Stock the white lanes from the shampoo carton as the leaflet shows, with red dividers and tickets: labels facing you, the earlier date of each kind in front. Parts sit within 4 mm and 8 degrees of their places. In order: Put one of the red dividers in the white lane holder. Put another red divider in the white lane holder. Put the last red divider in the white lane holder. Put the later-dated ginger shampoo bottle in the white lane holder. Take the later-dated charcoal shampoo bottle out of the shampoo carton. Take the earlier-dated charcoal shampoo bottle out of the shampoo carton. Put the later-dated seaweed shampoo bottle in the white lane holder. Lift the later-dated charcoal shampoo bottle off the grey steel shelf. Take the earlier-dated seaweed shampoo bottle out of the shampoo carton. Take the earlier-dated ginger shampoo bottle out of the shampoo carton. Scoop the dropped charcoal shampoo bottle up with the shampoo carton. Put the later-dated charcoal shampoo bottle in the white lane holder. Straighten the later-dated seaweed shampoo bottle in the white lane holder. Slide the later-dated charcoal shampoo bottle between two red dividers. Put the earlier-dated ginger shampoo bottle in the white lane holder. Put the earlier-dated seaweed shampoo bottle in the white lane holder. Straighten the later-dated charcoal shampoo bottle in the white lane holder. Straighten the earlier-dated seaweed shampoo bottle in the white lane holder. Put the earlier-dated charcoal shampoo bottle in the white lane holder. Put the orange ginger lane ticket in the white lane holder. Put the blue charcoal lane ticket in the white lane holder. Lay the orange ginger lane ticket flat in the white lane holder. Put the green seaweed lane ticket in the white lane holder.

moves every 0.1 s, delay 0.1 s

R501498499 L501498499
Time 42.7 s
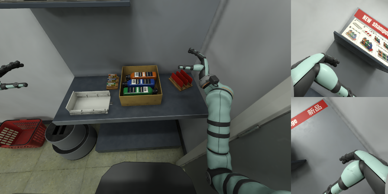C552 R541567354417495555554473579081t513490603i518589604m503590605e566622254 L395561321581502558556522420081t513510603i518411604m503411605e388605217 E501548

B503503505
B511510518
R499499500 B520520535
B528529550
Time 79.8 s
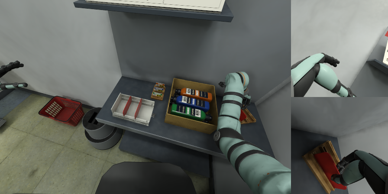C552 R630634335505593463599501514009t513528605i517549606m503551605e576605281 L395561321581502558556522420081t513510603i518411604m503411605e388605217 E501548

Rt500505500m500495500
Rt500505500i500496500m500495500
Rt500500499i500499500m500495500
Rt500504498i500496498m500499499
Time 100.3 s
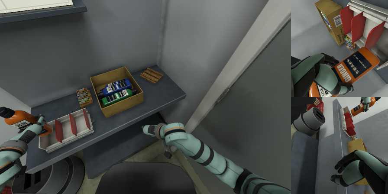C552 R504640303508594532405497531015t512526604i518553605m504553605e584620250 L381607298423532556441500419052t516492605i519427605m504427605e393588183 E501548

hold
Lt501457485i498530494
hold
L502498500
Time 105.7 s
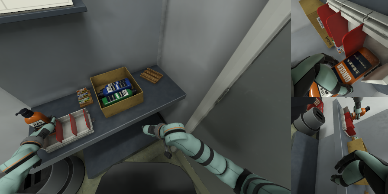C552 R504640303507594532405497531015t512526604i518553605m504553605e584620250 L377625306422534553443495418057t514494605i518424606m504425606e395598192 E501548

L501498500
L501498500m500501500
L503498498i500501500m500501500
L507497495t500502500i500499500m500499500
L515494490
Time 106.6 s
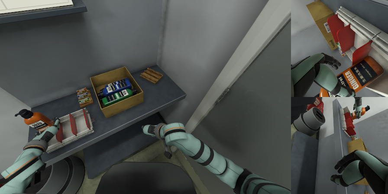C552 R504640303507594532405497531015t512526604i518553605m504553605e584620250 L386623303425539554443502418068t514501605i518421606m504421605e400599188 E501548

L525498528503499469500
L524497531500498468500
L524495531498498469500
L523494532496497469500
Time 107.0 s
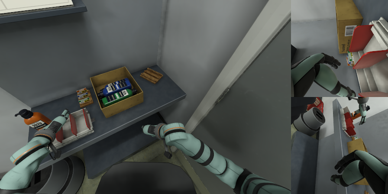C552 R504640303507594532405497531015t512526604i518553605m504553605e584620250 L397623314448566555452531418071t513503605i518419606m504419605e397605199 E501548

L522493532494496469500
L522492532492496470500
L522492532491495471500
L522491532490493471500
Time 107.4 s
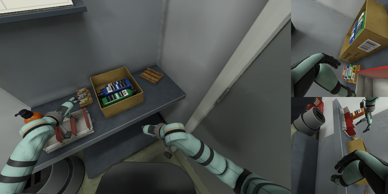C552 R504640303507594532405497531015t512526604i518553605m504553605e584620250 L408622328482587546475541412071t513503605i518419606m504419605e395611219 E501548

L523490532488492472500
L523490531487491473500
L523490531486490474500
L525490531485489475500
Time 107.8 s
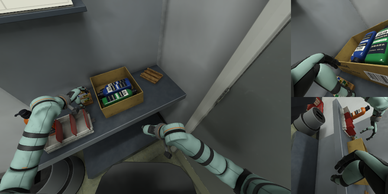C552 R504640303508594532405497531015t512526604i518553605m504553605e584620250 L419619342517594529502529404071t513503605i518419606m504419605e398613241 E501548

L526491532484488477500
L527493532482486479500
L529496532481485480500
L529500531482485483500
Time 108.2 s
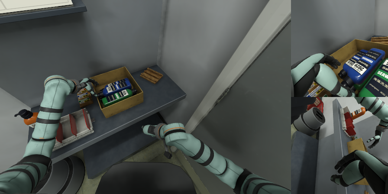C552 R504640303508594532405497531015t512526604i518553605m504553605e584620249 L432616356547588511526498403071t513503605i518419606m504419605e405611263 E501548

L528504527483486487500
L522506518487489491500
L515507510491493495500
L507504504495497498500
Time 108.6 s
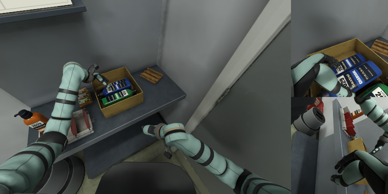C552 R504640303507594532405497531015t512526604i518553605m504553605e584620249 L443618367564577501541467415071t513503605i518419606m504419605e415606279 E501548

L502500500
hold
hold
hold
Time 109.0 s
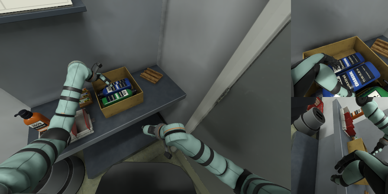C552 R504640303507594532405497531015t512526604i518553605m504553605e584620249 L446619369565576499542462418071t513503605i518419606m504419605e416605281 E501548

hold
L500499499
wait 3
L505506499499499500500
L510515500
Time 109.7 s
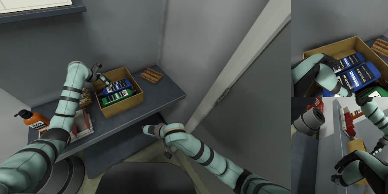C552 R504640303507594532405497531015t512526604i518553605m504553605e584620249 L446620369565576499542462418071t513503605i518419606m504419605e416605281 E501548

L512519500499500500500
L513520499t500498500i500502500m500502500
L511516498t500496500i500504500m500505500
L507511498i500504500
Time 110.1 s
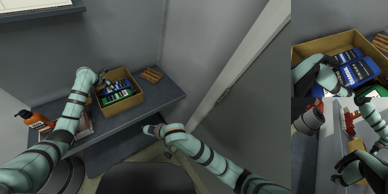C552 R504640303507594532405497531015t512526604i518553605m504553605e584620249 L451629369565576498543461418069t513502605i518420606m504420605e419607280 E501548

L504506498t500496500i500504500m500505500
Lt499496500i500504500m500505500
L500498499i500504500m500505500
Lt500499500i500504500m500502500
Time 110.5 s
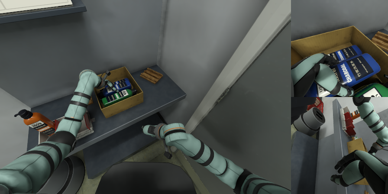C552 R504640303507594532405497531015t512526604i518553605m504553605e584620249 L452632369565576498543461418059t513497605i517426605m504426606e421608279 E501548

Lt500493500i500504500m500502499
Lt501475498i500514500m500508499
Lt503459492i500524497m500513498
Lt504457489i499528495m500515497
Lt504458488i499530494m500518497
Lm500519496
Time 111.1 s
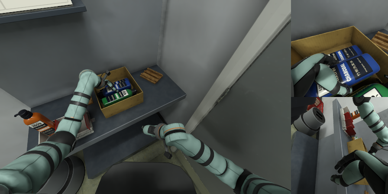C552 R504640303507594532405497531015t512526604i518553605m504553605e584620249 L452632369565576498543461418053t512492605i518427606m504427605e421608279 E501548

L500496499i500531494
L500490499m500518496
L501481499
L501472499
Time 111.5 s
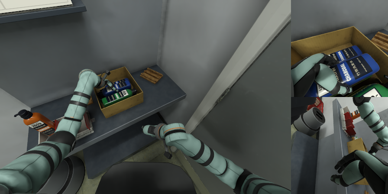C552 R504640303507594532405497531015t512526604i518553605m504553605e584620249 L452630369565576498543461418052t512492605i517427606m503427605e421608279 E501548

L503465500502502501500
L513464503506507506500
L523468505510511511500
L531472507512514515500
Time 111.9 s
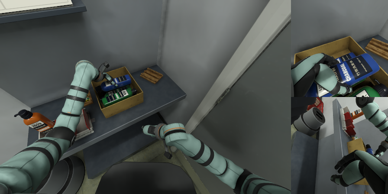C552 R504639303507594532405497531015t512526604i518553605m504553605e584620249 L455618370562578498540466415052t512492605i518427606m503427605e421604283 E501548

L535476507512515520500
L535481506512515523500
L533485504511515523500
L530488503510514524500
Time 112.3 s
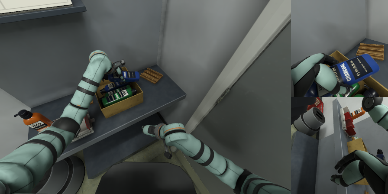C552 R504640303507594532405497531015t512526604i518553605m504553605e584620249 L468609373536593503526492404052t512492605i518427606m503427605e426599290 E501548

L529491502509513525500
L528494501509513525500
L527497500508513525500
L525499500507513525500
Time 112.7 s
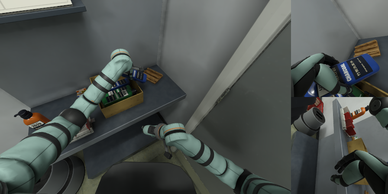C552 R504640303507594532405497531015t512526604i518553605m504553605e584620249 L480607375500599512504512401052t513492605i518428606m503428605e433593296 E501548

L524501500506514526500
L523503499506514526500
L522505498506514525500
L521507498505514526500
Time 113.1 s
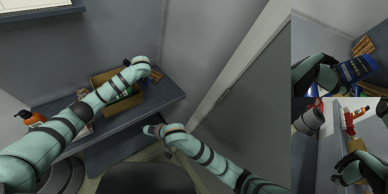C552 R504640303507594532405497531015t512526604i518553605m504553605e584620249 L489608376465590526477518404052t514492605i518428606m503428605e440588300 E501548

L520510498504514525500
L518513498503515524500
L516515498502515522500
L510515499500512517500
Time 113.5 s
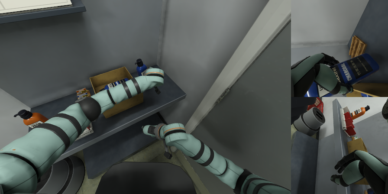C552 R504640303507594532405497531015t512526604i518553605m504553605e584620249 L497613377441569542451510414052t514492605i518428606m503428605e447585301 E501548

L505512500499509510500
L502506500500505504500
hold
hold
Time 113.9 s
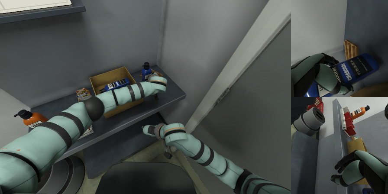C552 R504640303507594532405497531015t512526604i518553605m504553605e584620249 L500619378435557550438499421052t515492605i518428606m503428605e450584302 E501548

Lt500459487
hold
hold
L499497498
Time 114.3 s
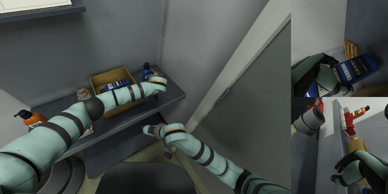C552 R504640303507594532405497531015t512526604i518553605m504553605e584620249 L501619378436557551438500421052t514492605i518428606m503428605e450584302 E501548

hold
L499497498
Le501496502
hold
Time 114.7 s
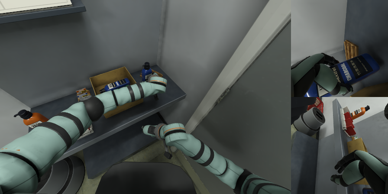C552 R504640303507594532405497531015t512526604i518553605m504553605e584620249 L500619377436558551438500421052t514492605i518428606m503428605e450584302 E501548

hold
L498501502498501499500
L496504505497503497500
L496508504
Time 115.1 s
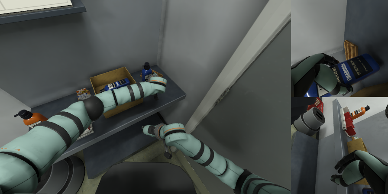C552 R504640303507594532405497531015t512526604i518553605m504553605e584620249 L500620378436558550438499422052t514492605i518428606m503428605e449583302 E501548

L497511502
L499510500
L500506498
L500502498
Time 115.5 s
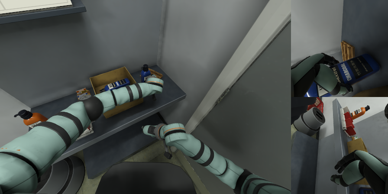C552 R504640303507594532405497531015t512526604i518553605m504553605e584620249 L499625380438560550436499423052t514492605i518428606m503428605e449584302 E501548

hold
hold
Lt500468493i499522496m501512498
Lt500489500i500508500m500504500
